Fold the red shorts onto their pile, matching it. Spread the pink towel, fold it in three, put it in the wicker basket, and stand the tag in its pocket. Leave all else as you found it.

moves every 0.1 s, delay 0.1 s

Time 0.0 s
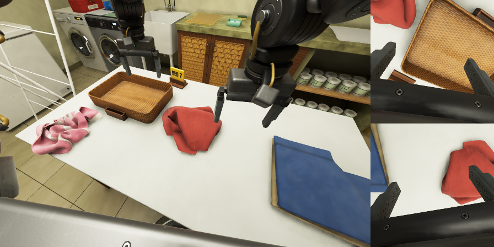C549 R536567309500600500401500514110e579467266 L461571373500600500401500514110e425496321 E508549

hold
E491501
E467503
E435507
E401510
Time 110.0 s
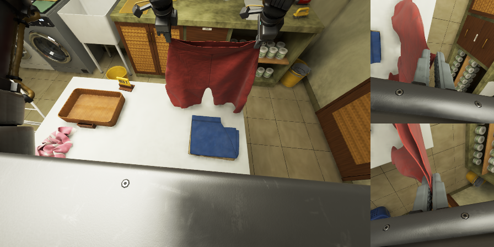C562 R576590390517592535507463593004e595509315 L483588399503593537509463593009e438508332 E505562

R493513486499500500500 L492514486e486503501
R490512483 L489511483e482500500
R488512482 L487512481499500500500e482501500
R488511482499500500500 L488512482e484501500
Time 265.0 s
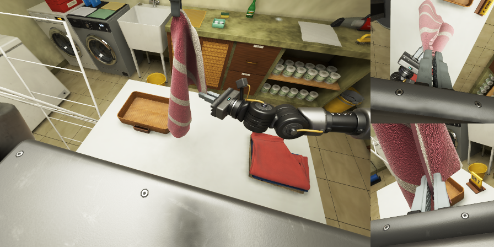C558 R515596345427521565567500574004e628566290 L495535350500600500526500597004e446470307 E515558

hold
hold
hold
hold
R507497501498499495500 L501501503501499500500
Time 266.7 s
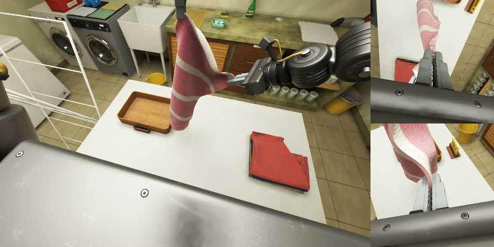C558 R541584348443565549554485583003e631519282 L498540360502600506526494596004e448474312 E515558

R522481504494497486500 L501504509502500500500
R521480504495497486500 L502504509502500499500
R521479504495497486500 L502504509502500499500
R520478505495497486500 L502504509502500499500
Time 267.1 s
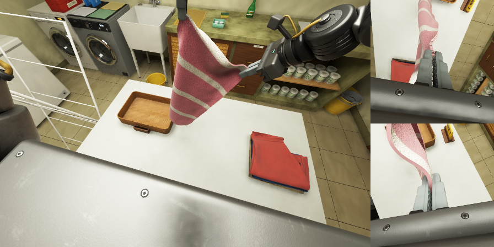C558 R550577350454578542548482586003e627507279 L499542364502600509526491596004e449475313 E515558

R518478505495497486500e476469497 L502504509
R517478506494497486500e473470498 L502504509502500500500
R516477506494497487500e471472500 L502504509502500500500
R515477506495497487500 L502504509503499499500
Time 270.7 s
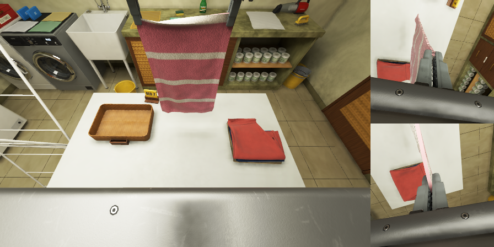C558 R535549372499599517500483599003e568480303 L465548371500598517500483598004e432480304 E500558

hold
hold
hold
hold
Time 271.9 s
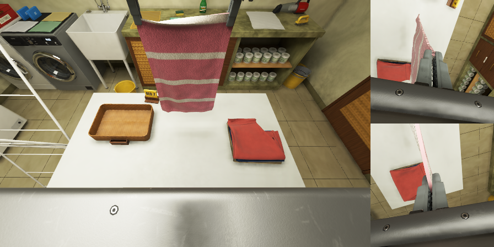C558 R535549372499599517500483599003e568480303 L465548371500598517500483598004e432480304 E500558

hold
R500505509503500500500e503506507 L500505509503500501500
R501511519506500500500e505512513 L500511519506500501500
R502515526508500499500e506515514 L501515525508500500500e496514514
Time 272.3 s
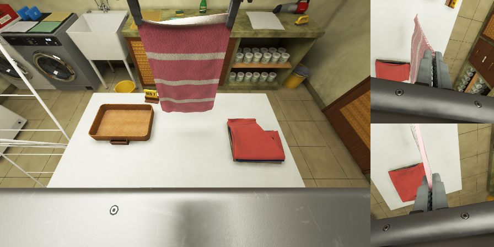C558 R535550374499598519500481598003e569481304 L466549374500598519500481598004e432481304 E500558

R503516528509500499500 L501516527509499500500
R502514527509500500500 L500515527509499500500
R501513526509500500500 L499514525509500500500
R501513525509500500500 L500513524509500500500
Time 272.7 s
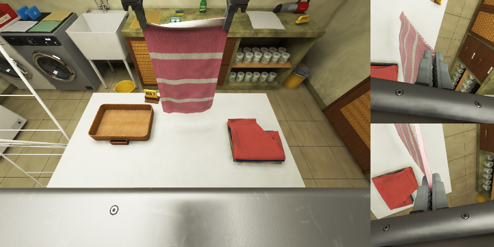C558 R535556384500595530500470595003e570486308 L466555383500595530500470595004e431486308 E500558

R502513525509500500500e505517514 L500513523509500500500
R502514525509500500500e506518514 L501515525509499501500
R503514526508500500500 L501515526509499501500
R503514527508500500500 L501515526508500501500e498518514
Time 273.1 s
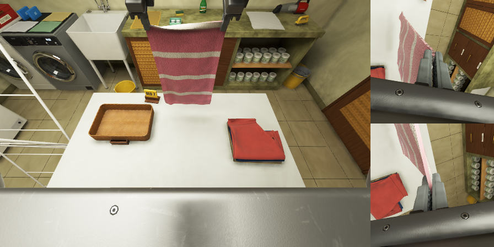C558 R536561394500591540500460591003e572492314 L466560393500591540500460591004e430490313 E500558

R503514526509500500500 L500514525509500500500
R501513525509500500500 L499514525509500500500
R501513525509500500500 L499514524509500500500
R502513526509500500500e502521512 L499513524509500500500
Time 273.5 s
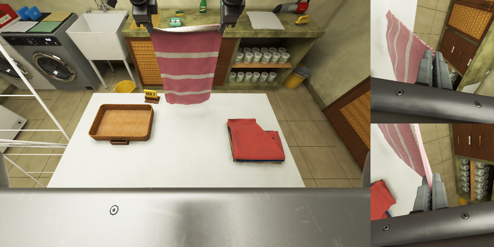C558 R536567404500587550500450587003e572498318 L467566403500587550500450587004e430497318 E500558

R503514524508500499500e503522512 L500514523508499501500
R503517513e504517509 L500517513
R502519501501501500500e505510505 L500519501501500500500
R501521492499501500500 L498521492499500500500
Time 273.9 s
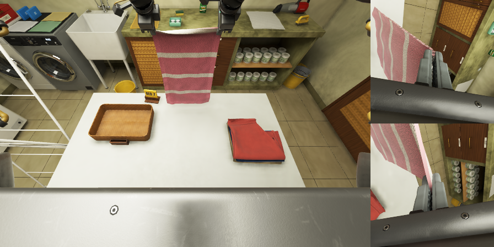C558 R537573411500583556499444583003e572505322 L467572409499583556500443583004e431503321 E500558

R500520489498500500500 L498520489498500500500
R500520489498500500500 L498520489498499500500
R501521489497500500500 L499522489497499500500
R502523483497500500500 L499523484497500501500
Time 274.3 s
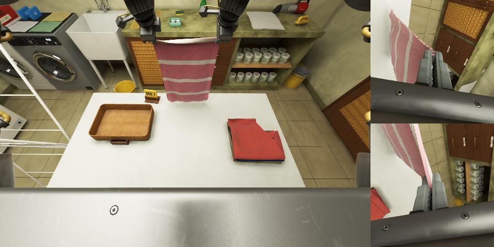C558 R537582408500584554500446584003e575508324 L467580406500584554500446584004e429506323 E500558

R502522476496500500500 L499522477496500501500
R501520470496500500500 L499521470495500500500e491499499
R501520468495500499500 L499520468495499500500
R501520468495500499500 L499521467495499500500
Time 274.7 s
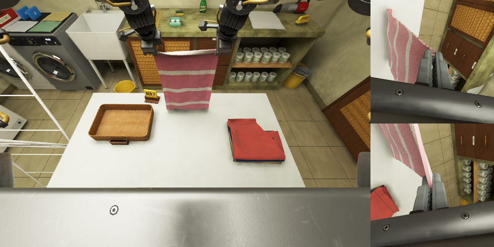C558 R537590398499587550500450587003e578510323 L467589397500587550500450587004e425507323 E500558

R501521469495500500500 L499521469495500500500
R501522470495500500500 L499523470495500500500
R502523470495501500500 L499523470495500500500
R501524469495500500500 L499524469496500501500
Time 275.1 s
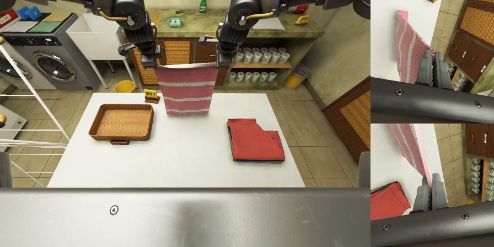C558 R537598387500590545500455590003e583511324 L467597385500590544500456590004e421508323 E500558

R501525468496500499500 L499525468496500501500e498506502
R501526467496500499500 L499527467496499501500e499507503
R502526469496500500500 L499526469496499500500e498508503
R502518479 L499518479
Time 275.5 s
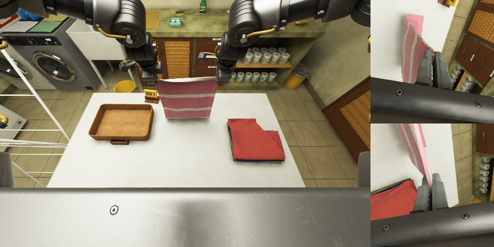C558 R537608375500592540500460592003e585514325 L467607373499592540500460592004e420511324 E500558

R501508491
L498501498499500501500
L498500499
hold
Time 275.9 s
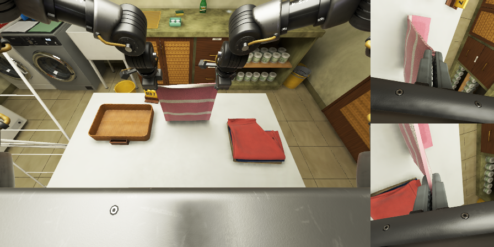C558 R537611371499592538500462592003e586516325 L467610369500592539500461592004e419512325 E500558

hold
hold
R501501498 L499502498
R501510488498500499500e498501501 L499510488498500500500
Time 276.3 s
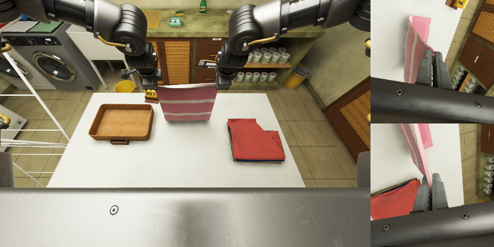C558 R537611371499592538500462592003e586516325 L467610369499592539500461592004e419512325 E500558

R501520476497500499500e498506503 L499520477497500500500
R501526468496500499500e499510504 L499526469496500500500
R501527467496501500500e500513505 L499528467496499501500
R501528467496501500500 L499528467496499501500
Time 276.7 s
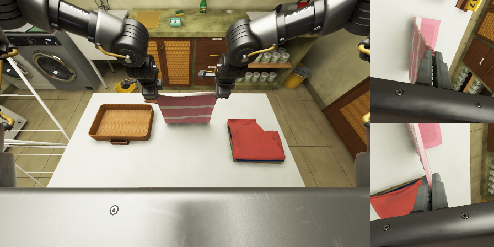C558 R537619362500594535499465594003e586518326 L467618361500594535500465594004e419515326 E500558

R502528467496500500500 L499528467496500501500
R502529467496500500500 L499528468496500500500
R501528467495500500500 L499528468495500500500
R500528467495500499500 L499529467495500500500
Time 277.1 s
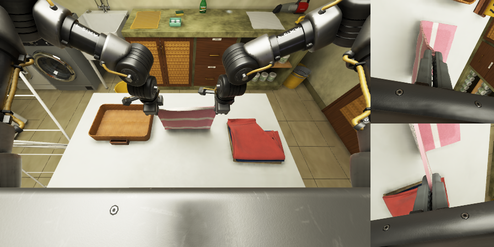C558 R537630350500595531500469595003e585525328 L467629348500595531500469595004e420522329 E500558

R501528467496500499500 L499529467495500501500
R501529467496500500500 L499529467495500501500e504529507
R502529467495500500500 L499529467495500501500e503532506
R501529467495500500500e499534505 L499529467496500500500e504532505
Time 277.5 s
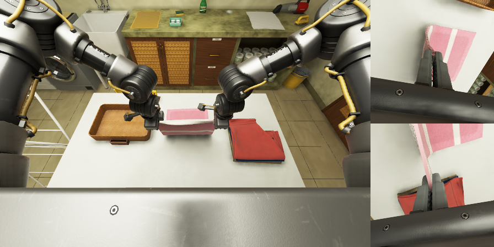C558 R537641337500597525500475597003e583533330 L467640336500597525500475597004e423531331 E500558

R501528468495500499500e499535504 L499529467496500500500
R501528467496500499500e495533503 L499528467496499500500
R501529468496500500500e492528504 L499529467495500501500
R501527470497500500500e495531501 L499527470496500501500e503539502
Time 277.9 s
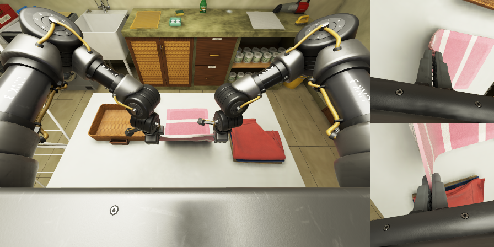C558 R537651325500598520500480598003e582545332 L467650323500598520499480598004e425542333 E500558

R501525473e500537499 L499525473e502541500
R501525475498500499500e500538498 L499526475e504538500
R501524476e496533497 L499525476499500500500e509530499
R501525476e493529498 L499525476
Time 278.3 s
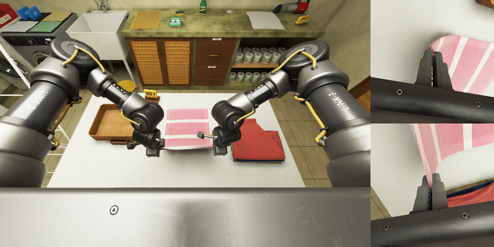C558 R537662315500599517500483599003e581559332 L467661313500598517500483598004e427557333 E500558

R502525476499500500500e493529496 L499525476498500501500e505534495
R501524476e500535493 L499524476e500539494
R501525476498500500500e504539490 L499525475
R501524476 L499524476499500500500
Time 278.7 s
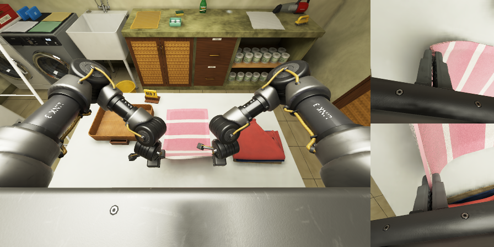C558 R537671306500599516500484599003e579571330 L467670304500599516500484599004e429570332 E500558

R502524476 L500524476
R502522478 L500522479
R501520481 L499520481499500501500
R500518484 L498519484
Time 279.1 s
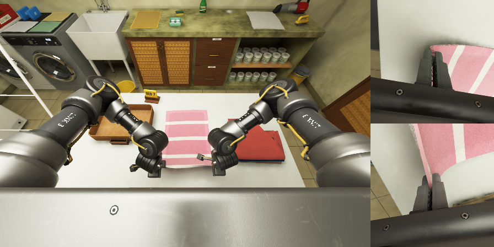C558 R537680297500599515500485599003e578583327 L467679296500599515500485599004e431582328 E500558

R500517485e502523489 L499518484
R501517484e507527486 L499518484e498524489
R502518483e507527485 L499517484e493528486
R502518484 L499518484
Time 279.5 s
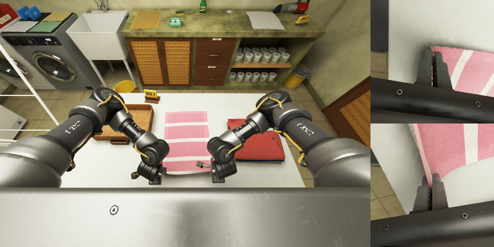C558 R537687291500599515500485599003e578593322 L467686290500599514500486599004e432591325 E500558

R501516485 L499517485
R501511490 L498511490
L499505495
hold
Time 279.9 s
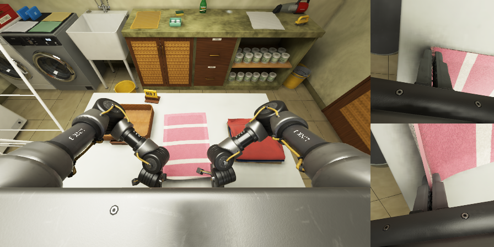C558 R537693287500599515500485599003e579600318 L467691285500599515500485599004e431599320 E500558

hold
hold
R500502500e503503497 L499503501
R501505500e507507494 L499506502
R501506500e510509492 L499508503e490505496
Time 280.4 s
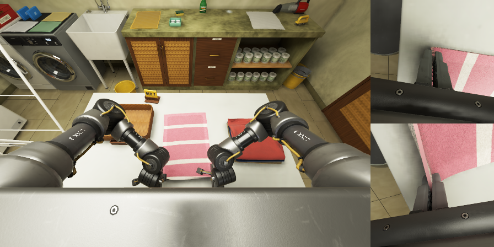C558 R537693287500599515500485599003e579601318 L467692285500599515500485599004e431599320 E500558

R501506500e510509492 L499507503e488507495
Re507505495 L499505502
R501502500
hold
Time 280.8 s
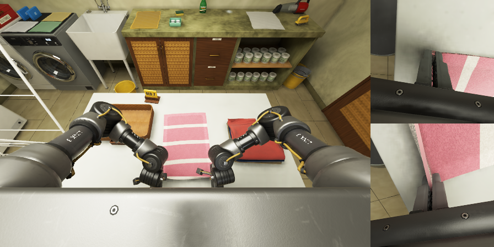C558 R537695287500599515500485599003e582604315 L467694286499599514500486599004e427601318 E500558

hold
hold
R501500500499500500512 L499500500499500500511
hold
hold
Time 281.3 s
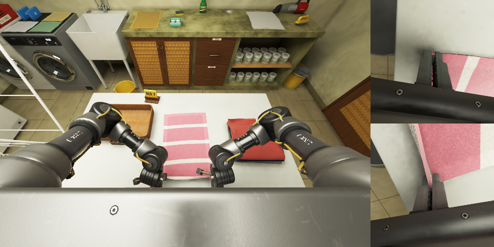C558 R537695287500599515500485599003e583604315 L467695286500599514500486599004e427601318 E500558

hold
hold
hold
R500499500500500500515 L500500500500500500515
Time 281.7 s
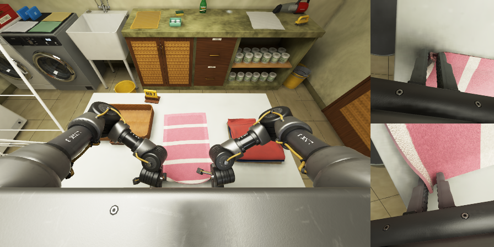C558 R537695287500599514500486599015e583604315 L467695286500599514500486599015e426601318 E500558

hold
hold
hold
R499500499500500500515 L500500499500500500515
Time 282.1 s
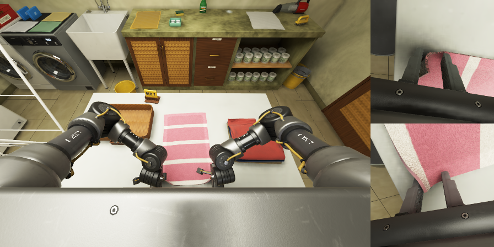C558 R537695287500599514500486599030e583603315 L467695286500599514500486599030e426601318 E500558

hold
R500500500
L500500500
hold
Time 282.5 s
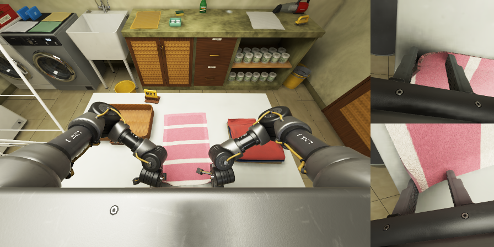C558 R537695287500599514500486599045e583604315 L467695286500599514500486599045e426601318 E500558

hold
R500493497 L500492498
R500486495499500500500 L500485495499500500500
R500481494 L500480494
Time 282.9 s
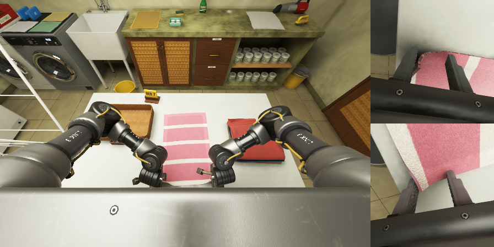C558 R537694286500599514500486599045e583603315 L467693286500599514500486599045e427601318 E500558

R500481494498500499500 L500480494498500500500
R500481494e482486514 L500480495
R499481495498500500500e479480516 L500480495498500501500e519482511
R500477501498500500500e484474517 L500477501498500501500e520472516
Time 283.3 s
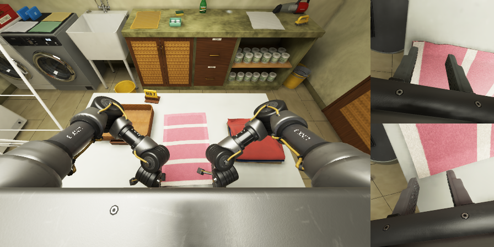C558 R537687284500599512500488599045e578600319 L467686284500599512500488599045e430597321 E500558

R500474508498500500500e488467518 L500474507498500500500e512466517
R501472512497500499500e491461519 L500472511497500500500e501467515
R500473512497500499500e495463516 L500473511
R499482507e498478509 L499482508
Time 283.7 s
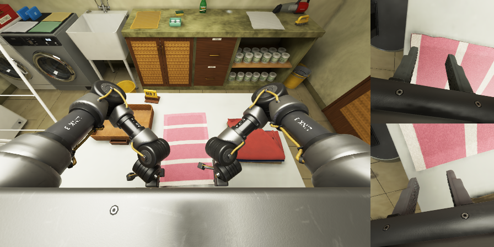C558 R537676287500600509500491600045e572587326 L467675286500600508500492600045e435586327 E500558

Re500491504 L500492503499500500500
hold
R501500500
hold
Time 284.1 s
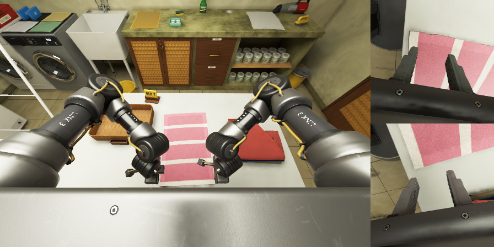C558 R537673288500600507500493600045e572582328 L467672287499600507500493600045e434581329 E500558

R499496509 L500497508
R497489523498500500500 L499490522499499500500
R496483536 L499485533498500500500
R495481541497500501500 L500483538497500500500
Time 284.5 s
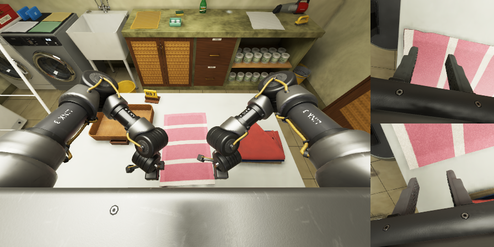C558 R537670294501600506500494600045e575579329 L467669293499600506499494600045e431578330 E500558

R495481542497500501500 L500482538497500500500
R495481541497500500500 L500482537497500500500
R495480540498500500500 L500482537
R495480540498500500500 L500482537498500500500
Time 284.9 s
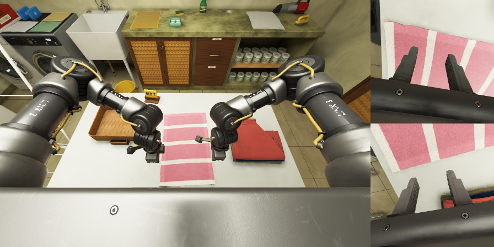C558 R535664308500600503500497600045e583567330 L467663305499600503500497600045e420568331 E500558

R496488540498500500500 L499489538498500500500e488480501
R497501539e501491501 L499501538
R498511539 L498511539
R498515540 L499515540
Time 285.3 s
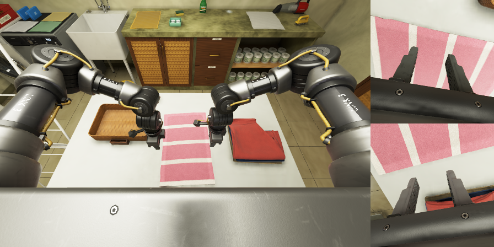C558 R533660325500600500500500600045e586560331 L467660322499600500500500600045e416560332 E500558

R498516539 L498516539
R498515539 L498515539
R499515539 L498515539
R499515539 L499515539
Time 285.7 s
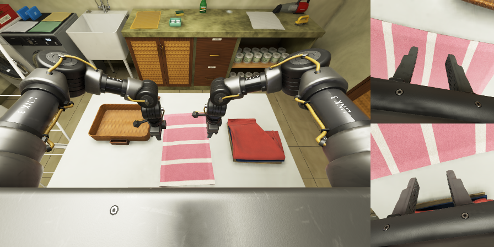C558 R533666341500600500500500600045e583563331 L466666338499600500500500600045e416563331 E500558

R498515539 L498515539
R498515539 L498515539
R498512531 L499511531
R499506517 L499506517
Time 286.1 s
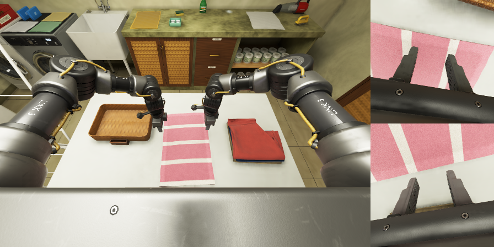C558 R532672356500600500500500600045e576567331 L465672353499600500500500600045e420567331 E500558

Le504498501
hold
hold
hold
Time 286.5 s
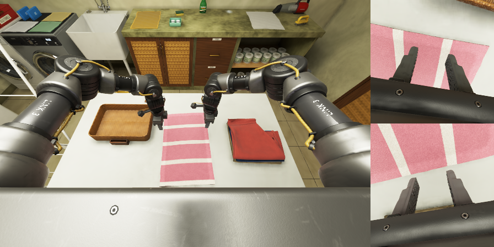C558 R532673359500600500500500600045e574568331 L465673356499600500500500600045e423567332 E500558

B501500500
B508500500
B522500500
B537500500
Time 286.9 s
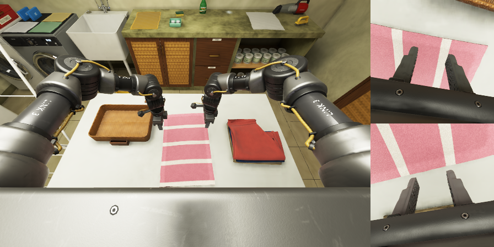C558 R532673359500600501500499600045e574568332 L465673356499600501500499600045e423567332 E500558

B546500501
B550500501
B549500501
B541500500
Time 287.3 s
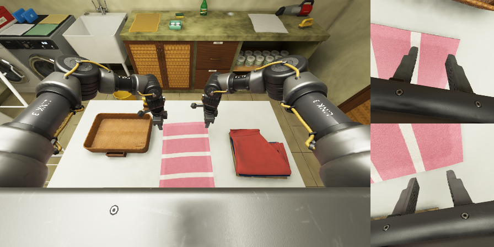C558 R532673358500600500500500600045e574568327 L465673355499600500500500600045e423567328 E500558

B528500500
B512500500
hold
hold
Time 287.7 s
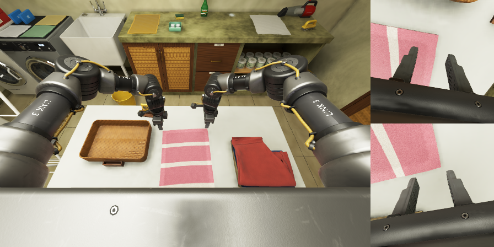C558 R532674357500600500500500600045e574568329 L465674354499600499500501600045e423567329 E500558

hold
hold
hold
hold
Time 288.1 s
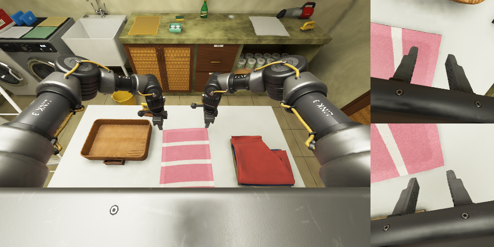C558 R532673359500600500500500600045e574568332 L465673356499600500500500600045e423567332 E500558

hold
hold
hold
hold
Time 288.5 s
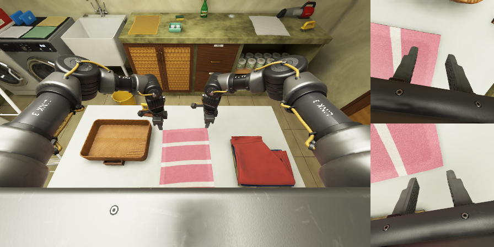C558 R532673359500600500500500600045e574568332 L465673356499600500500500600045e423567332 E500558

hold
hold
hold
hold
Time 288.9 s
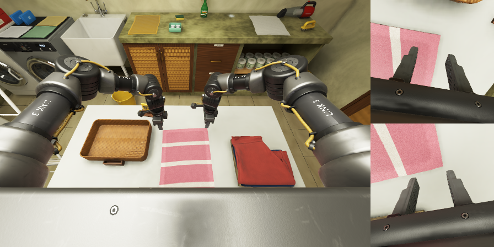C558 R532673359500600500500500600045e574568331 L465673355499600500500500600045e423567331 E500558

hold
R501511501499499500500 L501511501499499500500
R503523503498499500500 L503523502498499500500
R504531503497498500500 L504531502497499499500
